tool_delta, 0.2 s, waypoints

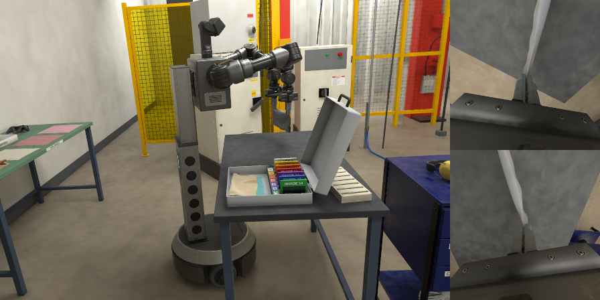R 360 454 2071, 1 100 0, 96 -1 27, 2. L 303 454 2270, 1 100 0, -96 0 -27, 2. Base. Camera 662, -2 31 95, 100 6 0

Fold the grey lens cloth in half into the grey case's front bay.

R501493497501499495499 L499516497499500494499 B500500500
